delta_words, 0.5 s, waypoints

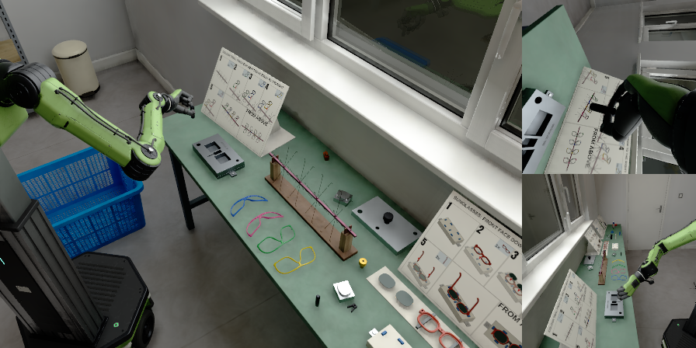R -279 952 1355, 77 60 23, -27 -4 96, 4, tips 19 33 106, 19 59 108, 7 44 63, -10 43 56. Base. Camera 1151, -2 69 72, 100 3 0

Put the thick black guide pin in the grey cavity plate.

R left 1 down 97 near 1 ccw 3 close 4t499503499i501494497m500500500r500500500 B500500500
